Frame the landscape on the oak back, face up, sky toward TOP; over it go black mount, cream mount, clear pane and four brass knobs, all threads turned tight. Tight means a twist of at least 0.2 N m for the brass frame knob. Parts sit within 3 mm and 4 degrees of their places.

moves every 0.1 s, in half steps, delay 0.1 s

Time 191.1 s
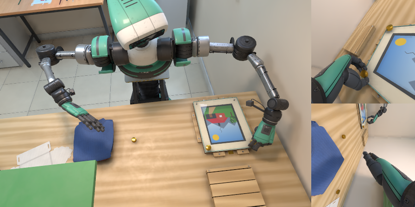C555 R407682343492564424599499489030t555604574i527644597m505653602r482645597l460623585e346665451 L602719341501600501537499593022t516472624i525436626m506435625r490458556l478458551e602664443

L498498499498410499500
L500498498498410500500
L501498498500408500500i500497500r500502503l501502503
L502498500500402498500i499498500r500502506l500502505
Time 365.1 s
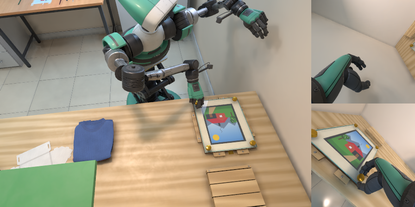C555 R545719402500600500526500403026t516525625i524564624m506568625r490543556l478542551e469645385 L615646446561564454497560580043t515482625i524424625m506424625r490459566l479461560e582675559

Rt499506500m500496500r500497510l501497508
R500500500500502500500i500503501l501497508
R500500500t500506500m500496501
R500500500500504500500t500500499m500496500
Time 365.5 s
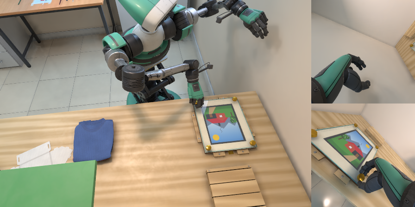C555 R545719402500600500525500403023t515528625i524567625m506565625r490540565l478539559e469645385 L615646446561564454497560580043t515482625i524424625m506424625r490459566l479461560e582675559

R500500498500530500500m500495500
R500500500500572500500t501507498i499497499m500498498
R502498501500602500500t502516496i499493498m500496497r500500498l501500498
R503496503498614500500t503523493i499490497m499493496r500500497e569522545
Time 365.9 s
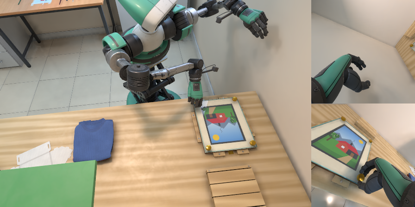C555 R545719402500600500501500400021t514528624i524567625m506561625r490540566l478539560e474646387 L615646445561564454497560580043t515482625i524424625m506424625r490459566l479461560e582675559

R504496501498616500500t504523492i499491497m499491496l501500497
R504496499498616500500t505522493m499490496r500500497e547548532
R502496500500616500500i498491497r500500497l501500497e538536528
R501496498500618500500e529512528
